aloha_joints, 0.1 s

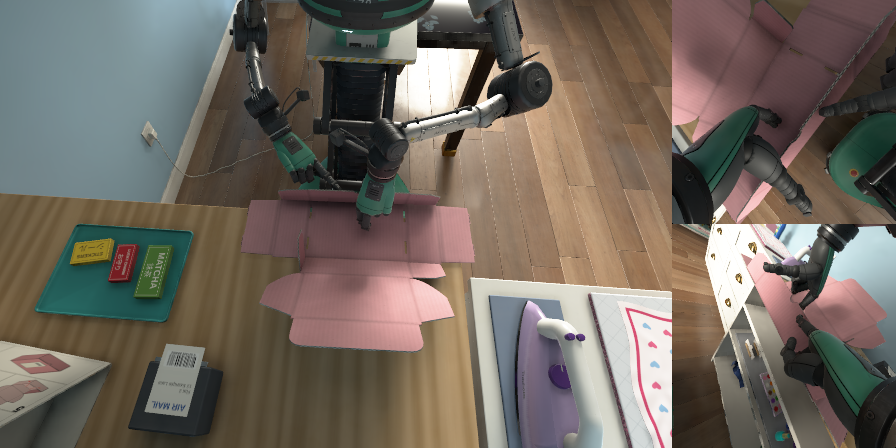R joints -19 21 -9 129 38 -59 -30, 346 -105 816, 13 13 -98, 68 71 19, 0, tips 31 83 87, 31 149 90, 6 41 64, -10 38 59, -24 37 54. L joints 50 30 -63 102 47 -91 42, 412 56 843, -45 14 -88, -84 26 47, 96, tips 17 31 114, 17 -105 123, 4 -104 125, -10 -38 59, -26 -36 54. Torso joints 291. Base. Camera 861 28 1551, -47 -6 -88, -10 99 -2
[0.876, 0.519, -1.100, 1.775, 0.827, -1.593, 0.741, 1.00, 0.017, 0.031, 0.114, 0.017, -0.105, 0.123, 0.004, -0.104, 0.125, -0.010, -0.038, 0.059, -0.026, -0.036, 0.054, -0.324, 0.368, -0.158, 2.259, 0.657, -1.032, -0.523, 0.00, 0.031, 0.083, 0.087, 0.031, 0.149, 0.090, 0.006, 0.041, 0.064, -0.010, 0.038, 0.059, -0.024, 0.037, 0.054, 0.291, 0.000, 0.000, 0.000]

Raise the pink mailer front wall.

[0.870, 0.511, -1.106, 1.743, 0.848, -1.602, 0.728, 1.00, 0.017, 0.032, 0.114, 0.016, -0.106, 0.123, 0.003, -0.103, 0.128, -0.010, -0.037, 0.059, -0.026, -0.036, 0.055, -0.441, 0.375, -0.135, 2.296, 0.679, -0.952, -0.574, 0.00, 0.031, 0.083, 0.087, 0.026, 0.148, 0.090, 0.006, 0.040, 0.064, -0.010, 0.037, 0.059, -0.024, 0.037, 0.055, 0.291, 0.000, 0.000, 0.000]
